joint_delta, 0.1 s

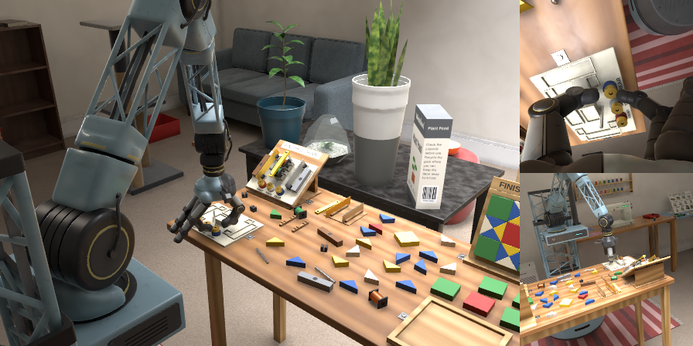R joints -16 35 13 120 -17 26 -116, 554 249 28, 0 0 -100, -93 37 0, 26, tips 0 -23 158, 30 125 157, 0 26 161, -30 123 159. Torso joints 436. Base. Camera -212 -713 754, 64 65 -41, 71 -71 -2

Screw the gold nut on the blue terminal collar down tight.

R490501499497502501512495t500500500m500494498r500502498 B500500500
